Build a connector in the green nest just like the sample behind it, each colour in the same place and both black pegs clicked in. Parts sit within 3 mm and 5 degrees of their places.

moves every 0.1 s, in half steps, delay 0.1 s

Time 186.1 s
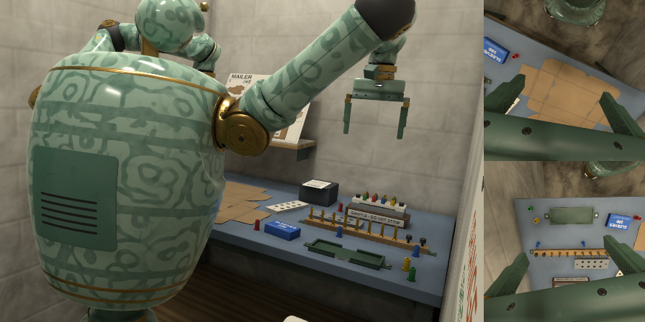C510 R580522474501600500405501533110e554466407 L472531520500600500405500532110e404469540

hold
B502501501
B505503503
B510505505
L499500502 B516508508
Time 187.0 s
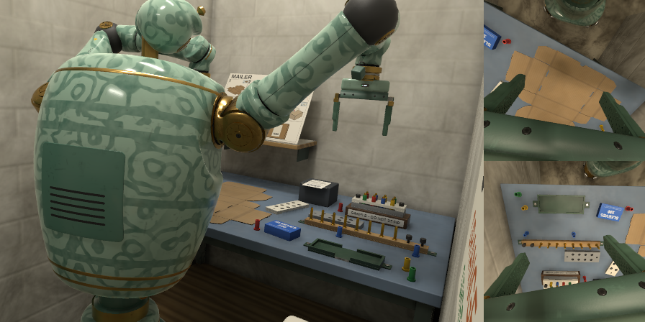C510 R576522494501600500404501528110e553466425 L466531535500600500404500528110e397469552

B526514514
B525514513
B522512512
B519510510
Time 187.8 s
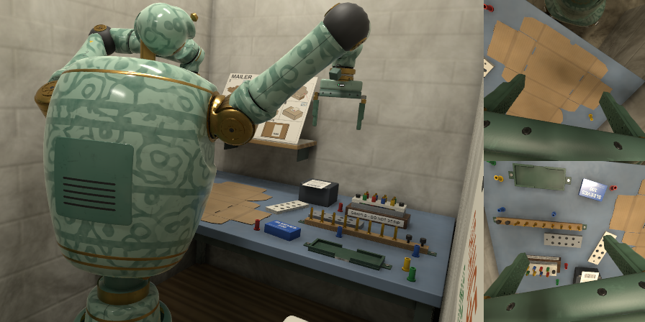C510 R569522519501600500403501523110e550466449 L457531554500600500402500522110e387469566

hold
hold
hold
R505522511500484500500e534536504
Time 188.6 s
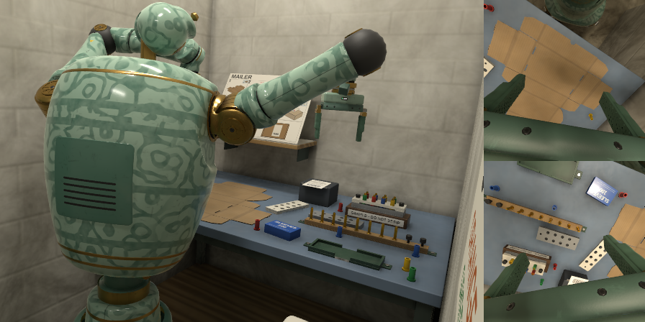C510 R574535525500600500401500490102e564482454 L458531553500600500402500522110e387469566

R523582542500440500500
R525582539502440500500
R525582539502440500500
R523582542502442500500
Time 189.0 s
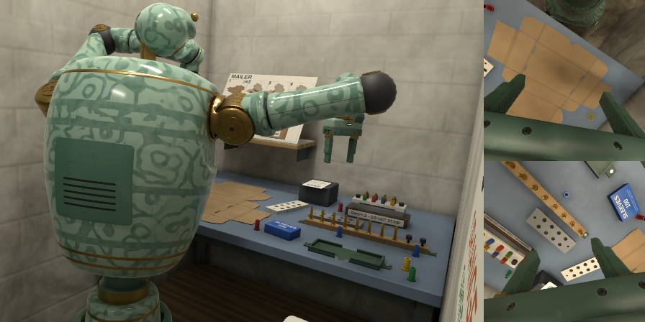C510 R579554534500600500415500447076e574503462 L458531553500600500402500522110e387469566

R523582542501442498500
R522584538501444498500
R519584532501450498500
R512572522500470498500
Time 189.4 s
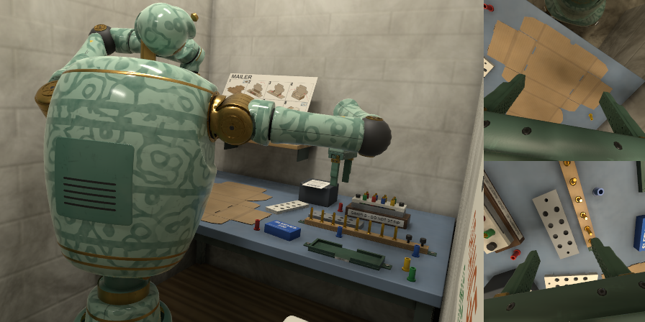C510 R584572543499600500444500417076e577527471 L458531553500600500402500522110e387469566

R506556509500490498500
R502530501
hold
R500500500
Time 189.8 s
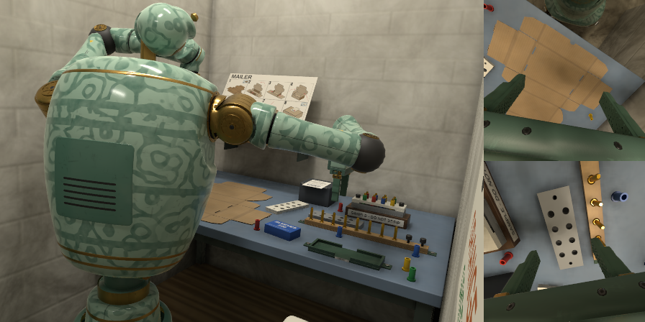C510 R585580544500600500448500414076e576532473 L457531553500600500402500522110e387469566

hold
R500502500500500500494
R500516500
R498532500
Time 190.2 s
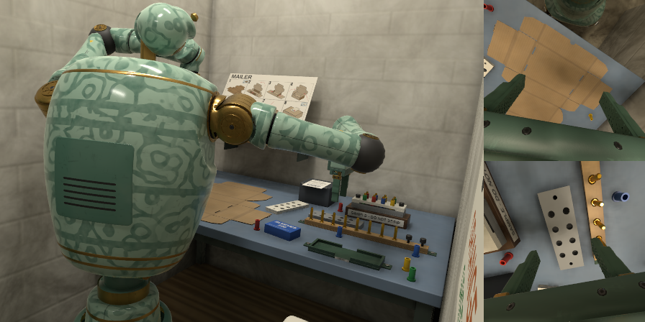C510 R585582544500600500448500414070e576533473 L457531553500600500402500522110e387469566

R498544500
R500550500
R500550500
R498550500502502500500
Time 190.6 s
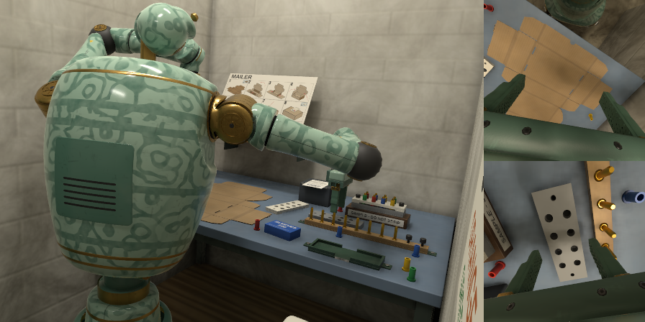C510 R585593544500600499448500414070e574539473 L457531553500600500402500522110e387469566

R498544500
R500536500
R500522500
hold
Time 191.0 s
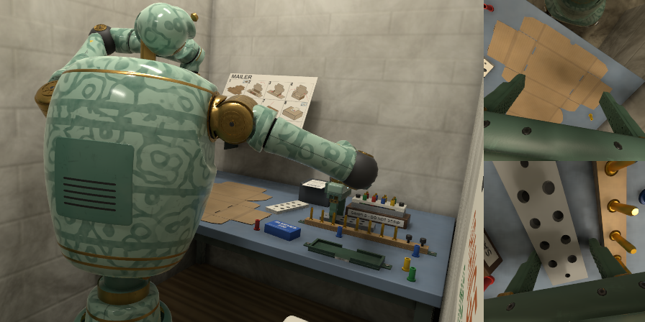C510 R585601544500600500447500415070e573544473 L458531553500600500402500522110e387469566

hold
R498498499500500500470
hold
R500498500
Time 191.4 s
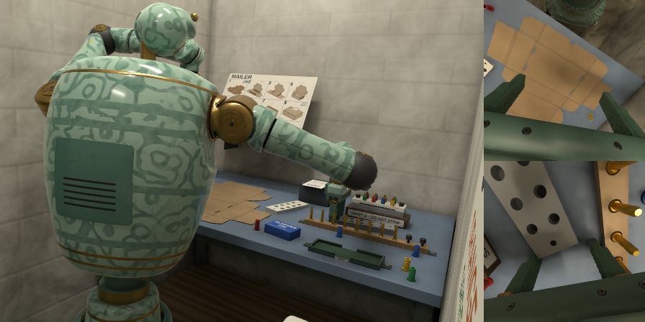C510 R584601544500600500447500415041e573544473 L457531553500600500402500522110e387469566

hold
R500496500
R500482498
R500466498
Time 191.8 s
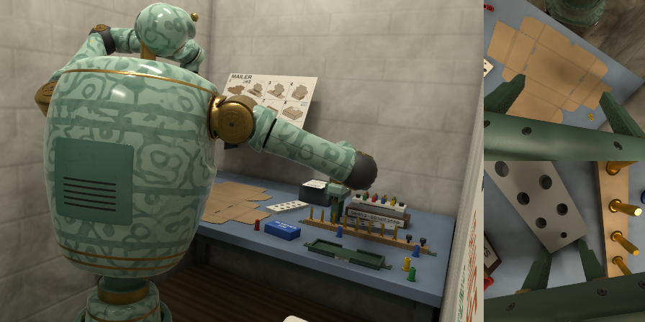C510 R584599544500600500447500415040e573542473 L458531553500600500402500522110e387469566

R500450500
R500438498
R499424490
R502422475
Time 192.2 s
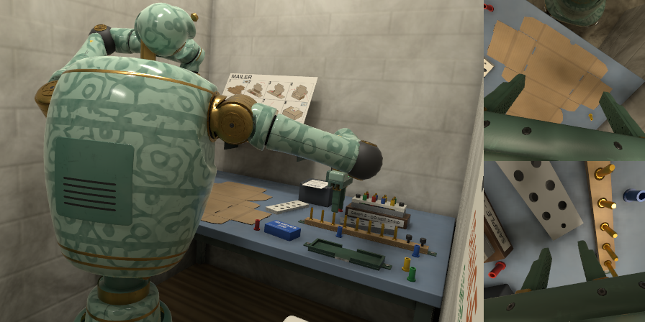C510 R585586544500600500447501415040e576533472 L458531553500600500402500522110e387469566

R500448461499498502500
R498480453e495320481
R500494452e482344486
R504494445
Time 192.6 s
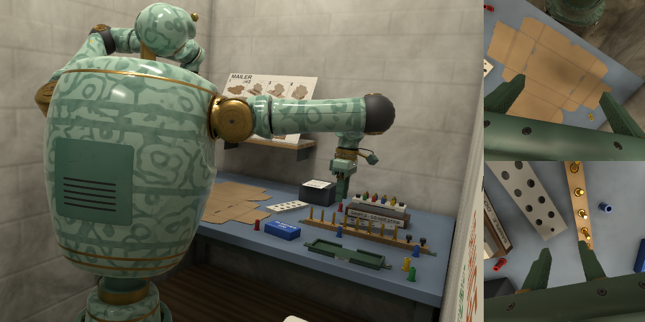C510 R585579535500600500448500414040e575502467 L457531553500600500402500522110e388469566

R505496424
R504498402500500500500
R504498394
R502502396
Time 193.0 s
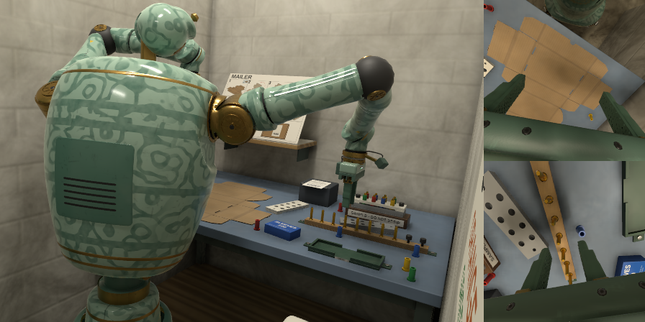C510 R586579515500600500448501414040e567486456 L457531553500600500402500522110e387469566

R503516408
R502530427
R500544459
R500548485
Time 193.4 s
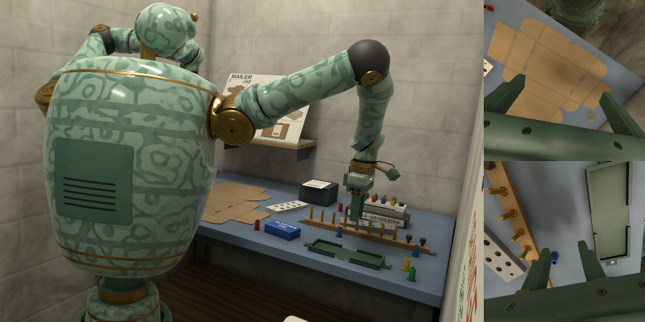C510 R586585500500600500448500414040e563484449 L457531553500600500402500522110e387469566

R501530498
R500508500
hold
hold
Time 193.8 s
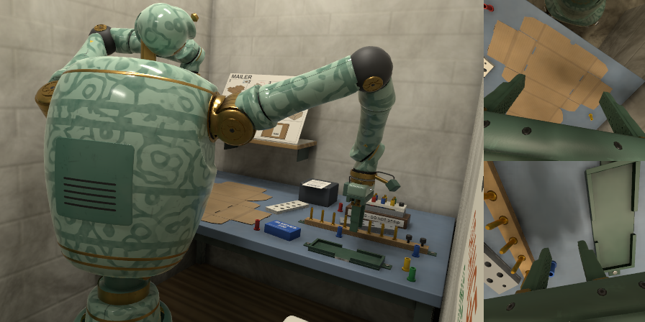C510 R586589499500600500448500414040e565486450 L457531553500600500402500522110e387469566

R500486500
R500472502500498500536
R501458506502494500500
R508456514502490500500
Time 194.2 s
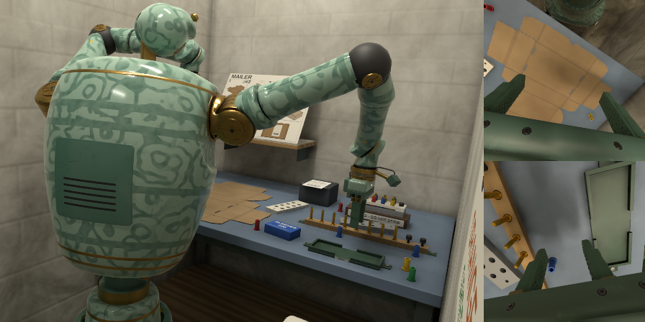C510 R587582500500600501451501413076e563483449 L457531553500600500402500522110e387469566

R525470539500486500500
R540490566498484500500
R548500581500482500500
R549500585502480500500
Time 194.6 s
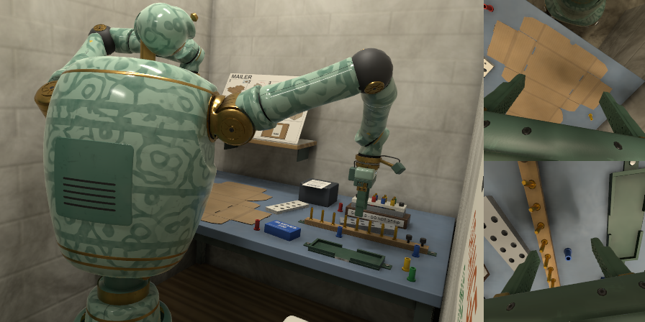C510 R596580515500600500463500407076e568490455 L458531553500600500402500522110e387469566

R549498586502480500500
R549502586500480498500
R545516577500482498500
R537530563501488498500
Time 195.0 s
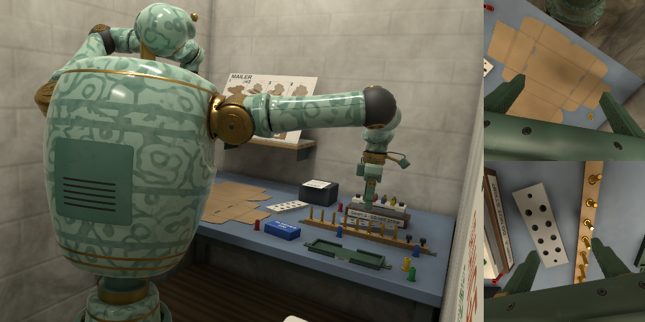C510 R604581531499600500475499403076e576513466 L457531553500600500402500522110e387469566

R522540536501494498500
R507544513
R502528501
hold
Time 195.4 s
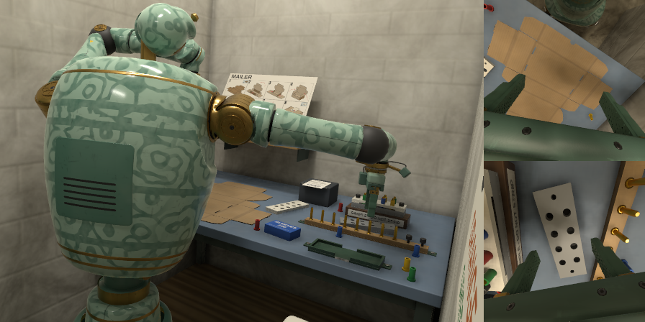C510 R607589535499600500478500402076e576528471 L457531553500600500402500522110e387469566

hold
R498498500
R498496500
R500480500
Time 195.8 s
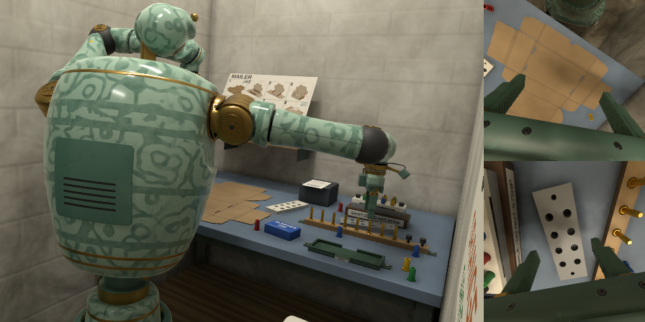C510 R607589536500600500478500402076e576527470 L457531553500600500402500522110e387469566

R500458500
R498436500
R498422500
R500416498
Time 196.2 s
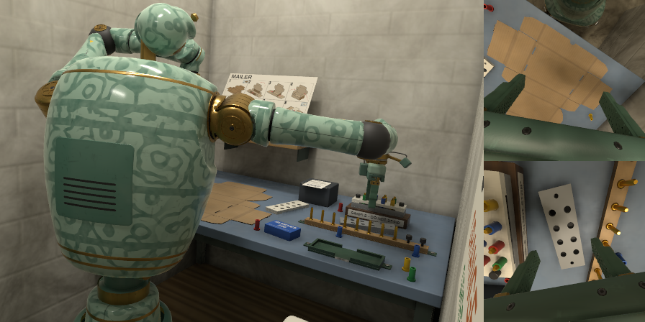C510 R607576536500600500478500402076e577523470 L457531553500600500402500522110e387469566

R500418498
R498436500
R498456500
R500478500
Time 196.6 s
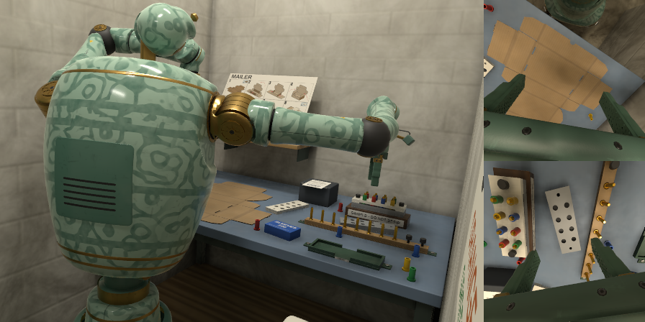C510 R607562536500600500478500403076e577523472 L457531553500600500402500522110e387469566

hold
hold
R500518498
R500540498
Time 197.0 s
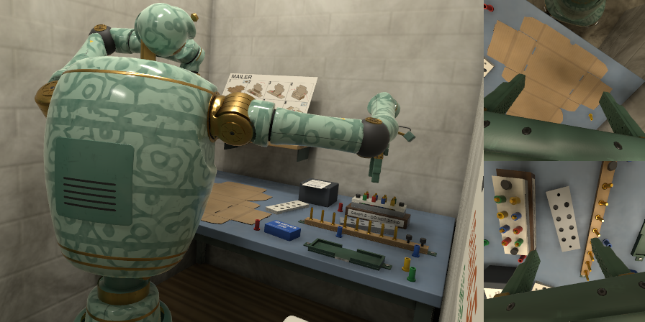C510 R607563536500600500478500403076e577523472 L457531553500600500402500522110e387469566

R500562498
R500576498
R500582498
R500578498
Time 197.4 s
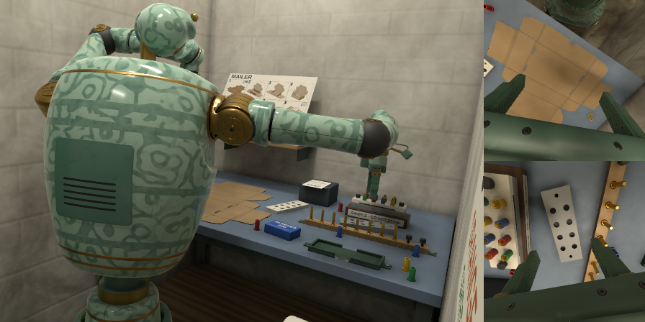C510 R607579536500600500478500402076e577524470 L457531553500600500402500522110e387469566

R500562498
R500542498
R500522498
hold
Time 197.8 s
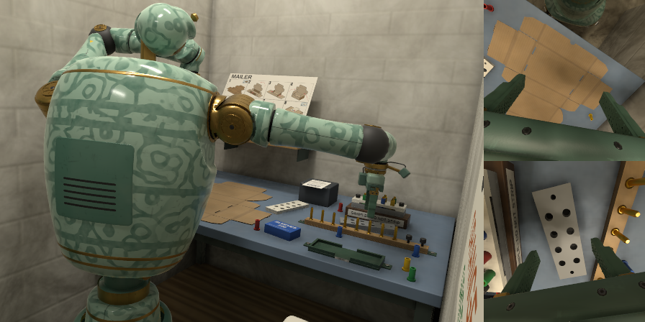C510 R607589535500600500478500402076e576527470 L458531553500600500402500522110e387469566

hold
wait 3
R498496500
hold
hold
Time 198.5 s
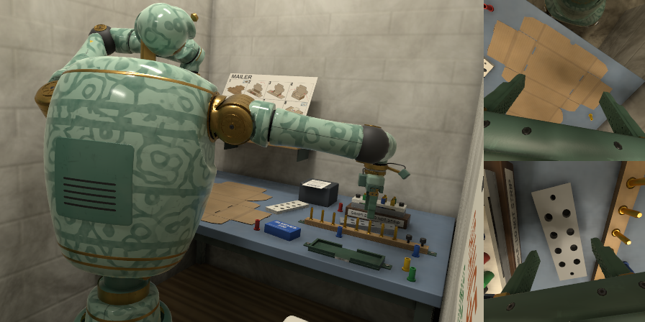C510 R607589535500600500478500402076e576527470 L457531553500600500402500522110e387469566

hold
R500522498
R500546498
R498552500
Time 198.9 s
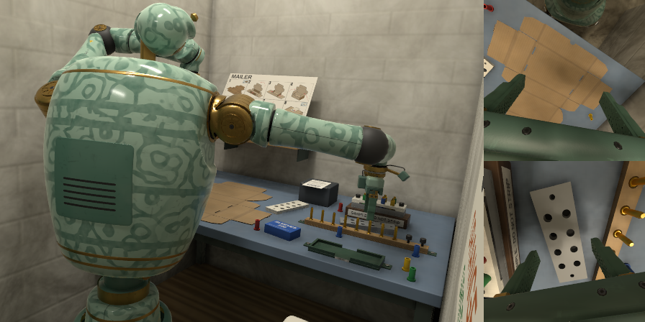C510 R607594535500600500478500402076e576529471 L457531553500600500402500522110e387469566

R498546500
R500528500
R500508500
hold
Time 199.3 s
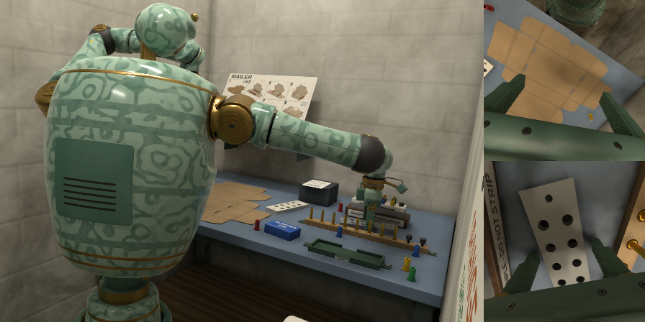C510 R607601535500600500478500402076e576533471 L458531553500600500402500522110e387469566

R500498498500502500464
hold
R500498500500500500500
hold
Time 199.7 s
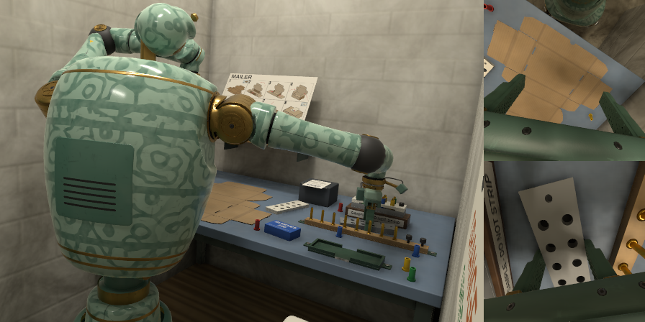C510 R607600535500600500477500403055e576533471 L458531553500600500402500522110e387469566

R498496500
R498482499
R500464498
R500444498500504500500
R500428498500510500500
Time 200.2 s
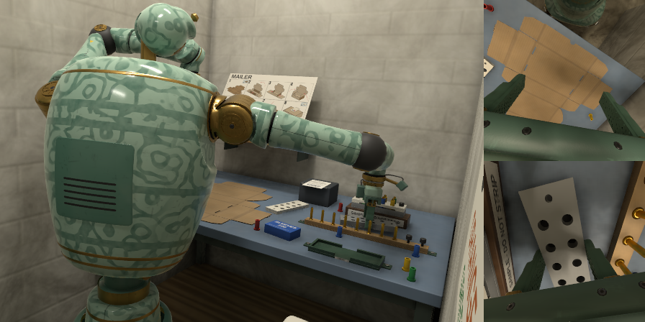C510 R607595535500600500477500403056e576529470 L458531553500600500402500522110e387469566

R497412497500514500500
R493408487500514500500
R475434459500514500500e492384461 Le498500500
R459466430500514502500e476352446
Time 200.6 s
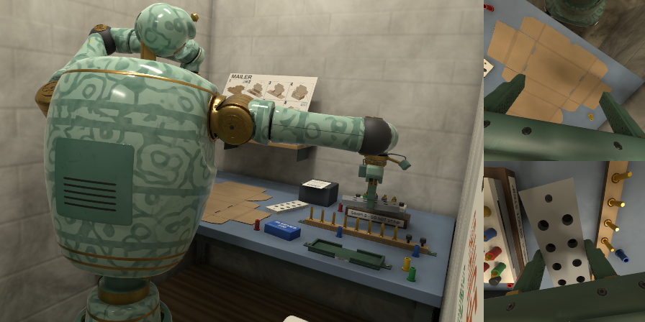C510 R606578533501600500468501405056e576512465 L458531553500600500402500522110e387469566

R450484410500516502500e463368444
R446494402499518502500
R444498401499518502500
R445502405499516502500
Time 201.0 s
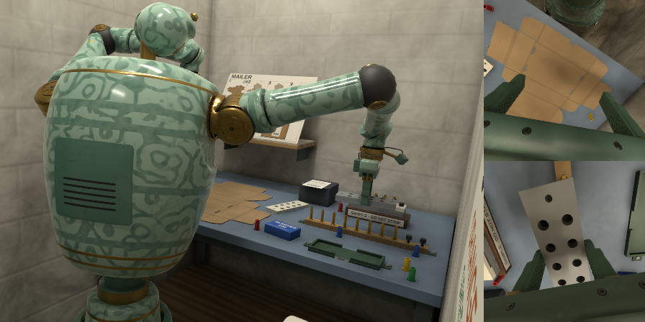C510 R595575514501600500456501410056e567488452 L457531553500600500402500522110e388469566

R455522423499512502500
R470546446500508500500
R484558471500504500500
R494556491
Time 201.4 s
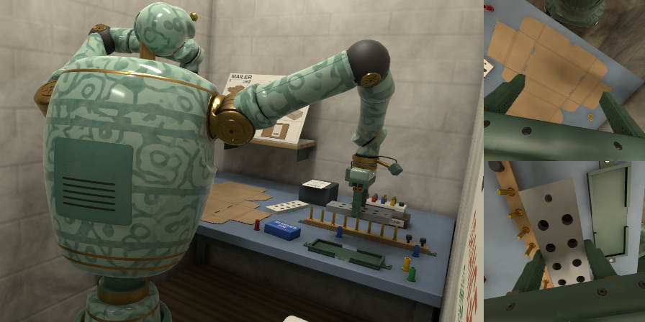C510 R586583500500600501449501414056e563484447 L457531553500600500402500522110e387469566

R498534499
hold
hold
hold
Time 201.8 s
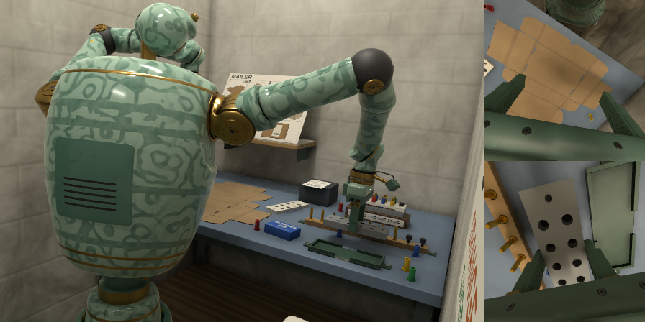C510 R586589499500600500449500414056e565487449 L457531553500600500402500522110e387469566

R489500480
R476500457498502500500
R465500435
R458502426
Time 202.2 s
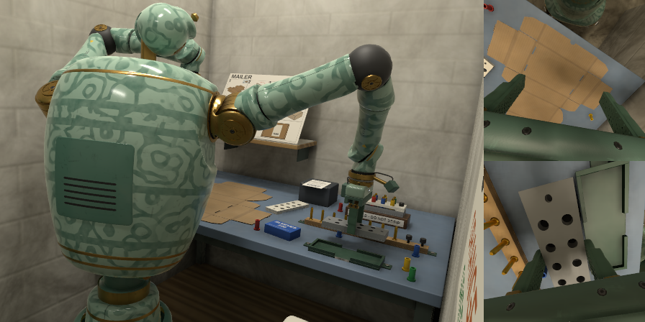C510 R582589493500600500448500415056e561482445 L458531553500600500402500522110e388469566

R463510437
R474520455
R488528476
R496530491e513520503
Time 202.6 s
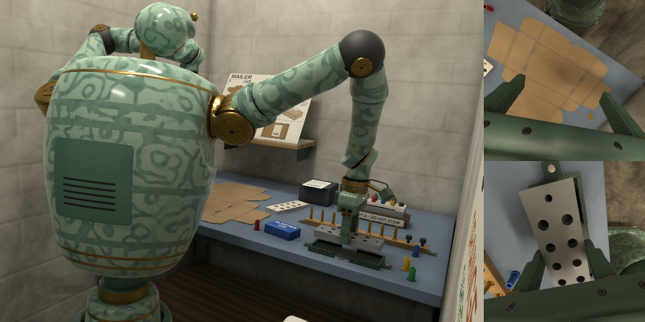C510 R576593481500600500448500415056e558481442 L457531553500600500402500522110e387469566

R498518499e511516501
R500504500
R500498498
hold
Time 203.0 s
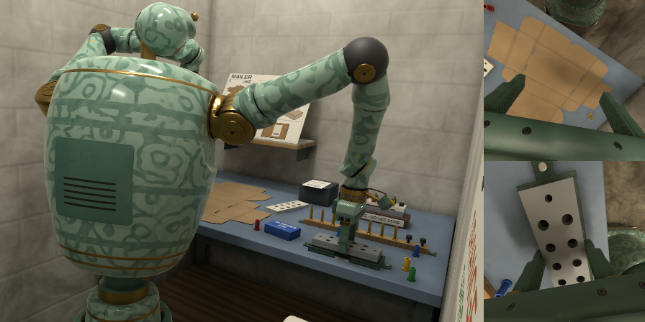C510 R575596480500600500448499415056e559483442 L458531553500600500402500522110e387469566

hold
R500500500
R500502500
R500504500
R498504499
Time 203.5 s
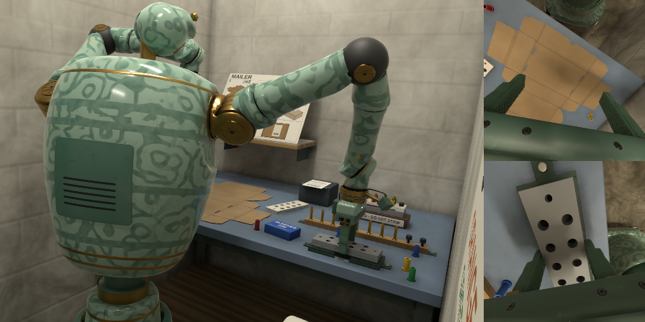C510 R575597481500600500448499415056e560483442 L457531553500600500402500522110e387469566

R498506499
R498508500
R500506500
R500506500
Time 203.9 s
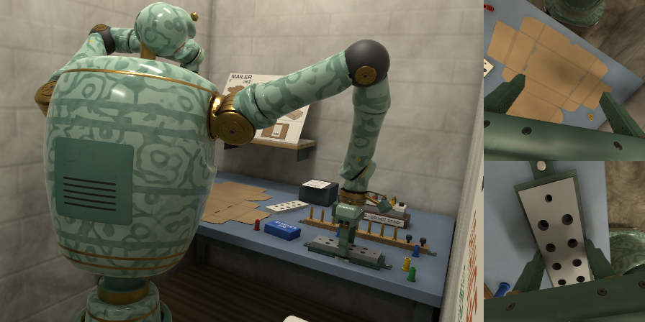C510 R575599481500600500448499414056e561484443 L458531553500600500402500522110e387469566

hold
R500498500
hold
hold
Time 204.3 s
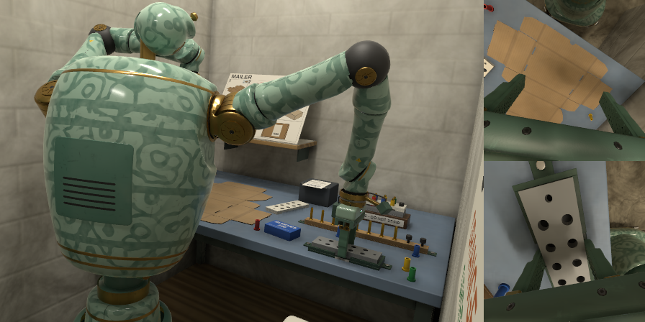C510 R575599481500600500448500415056e561484443 L458531553500600500402500522110e387469566

hold
hold
hold
R500500498500500500516
hold
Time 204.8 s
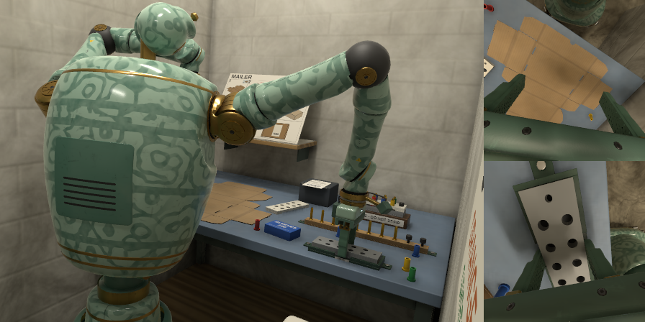C510 R575599481500600500448500415067e561484443 L457531553500600500402500522110e387469566

hold
R498498500
hold
R500486500500502500500
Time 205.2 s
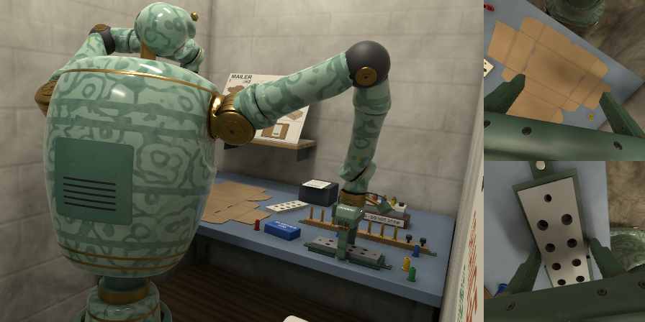C510 R575599481500600500448499415072e561484443 L457531553500600500402500522110e387469566

R500472500500506500500
R500452498500520500500
R500434500498536500500
R500432515498548500500
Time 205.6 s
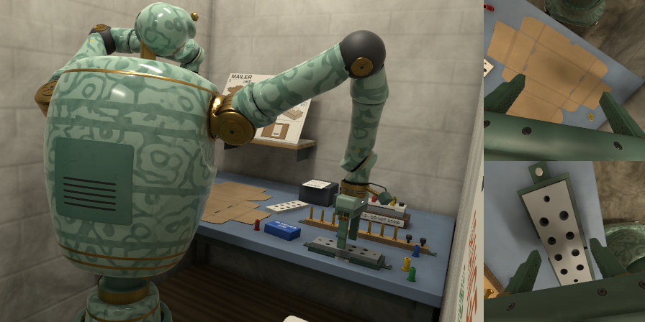C510 R575587481500600499432499427072e555477442 L457531553500600500402500522110e388469566

R502440532500552500500
R505464559500554500500
R504488581500558500500
R499500593500558500500
